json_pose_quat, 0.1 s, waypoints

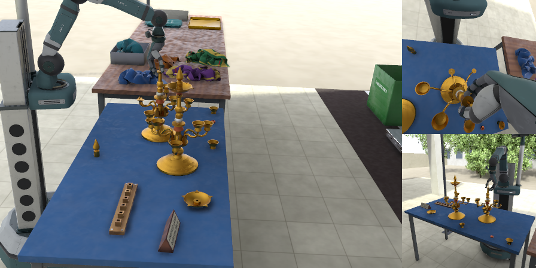R 540 -89 319, 30 -51 -80, -42 68 -59, 24, tips 16 28 123, 21 66 125, 4 68 125. Base. Camera 260 -2043 931, 22 88 -42, 97 -22 4
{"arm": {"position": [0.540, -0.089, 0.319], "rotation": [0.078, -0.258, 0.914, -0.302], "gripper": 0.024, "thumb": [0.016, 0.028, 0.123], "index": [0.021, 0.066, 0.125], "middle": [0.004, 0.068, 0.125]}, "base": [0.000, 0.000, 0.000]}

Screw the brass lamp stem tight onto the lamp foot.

{"arm": {"position": [0.538, -0.088, 0.319], "rotation": [-0.025, 0.073, 0.945, -0.317], "gripper": 0.009, "thumb": [0.016, 0.036, 0.122], "index": [0.021, 0.061, 0.124], "middle": [0.005, 0.066, 0.124]}}
